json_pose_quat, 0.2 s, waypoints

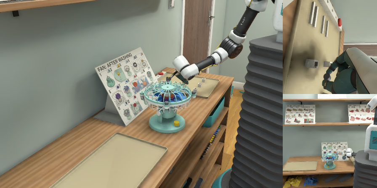R 184 -492 47, -63 8 -78, -13 -99 0, 5, tips 15 32 124, 16 60 125, 7 44 67, -10 41 60, -21 40 54. Base. Camera 1202 588 627, -50 -77 -41, -83 55 -2
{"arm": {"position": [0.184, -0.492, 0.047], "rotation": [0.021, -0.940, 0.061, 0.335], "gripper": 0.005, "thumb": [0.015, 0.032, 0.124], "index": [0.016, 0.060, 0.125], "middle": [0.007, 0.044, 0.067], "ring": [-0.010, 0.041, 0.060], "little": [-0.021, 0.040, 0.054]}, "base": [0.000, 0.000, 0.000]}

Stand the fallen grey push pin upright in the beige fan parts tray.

{"arm": {"position": [0.187, -0.494, 0.052], "rotation": [0.017, -0.965, 0.067, 0.253], "gripper": 0.000, "thumb": [0.015, 0.037, 0.123], "index": [0.016, 0.056, 0.124]}, "base": [0.000, 0.000, -0.001]}
